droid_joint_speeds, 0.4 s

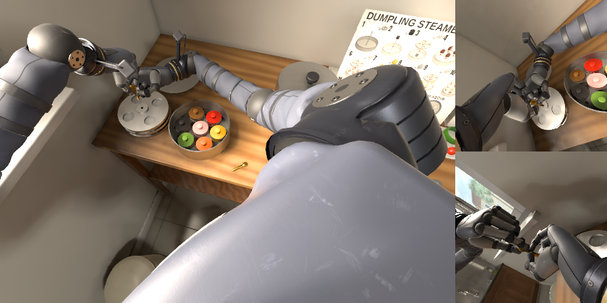R joints 34 22 -18 53 122 -83 -5, 557 -132 1056, -50 87 6, 87 50 0, 0, tips 17 36 106, 19 54 108, 6 45 63, -10 43 56, -22 42 50. L joints 72 4 -74 80 56 -65 12, 556 -143 1087, 9 5 -99, -51 86 0, 8, tips 15 -30 124, 15 -63 125, 7 -44 74, -10 -40 66, -21 -39 60. Torso joints 830. Base. Head -45 65. Camera 93 -43 1519, 30 -30 -91, -71 -71 0

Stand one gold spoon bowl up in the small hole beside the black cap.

[0.00, 0.00, 0.00, 0.00, 0.00, 0.00, 0.00, 0.99, 0.000, 0.000, 0.000, 0.000, 0.000, 0.000, 0.000, 0.000, 0.000, 0.000, 0.000, 0.000, 0.000, 0.000, 0.000, -0.01, 0.00, 0.00, -0.01, 0.00, 0.01, -0.01, 1.00, 0.000, -0.008, 0.000, 0.003, 0.010, 0.000, 0.000, 0.000, 0.000, 0.000, 0.000, 0.000, 0.000, 0.000, 0.000, 0.000, 0.000, 0.000, 0.000, 0.00, 0.00]
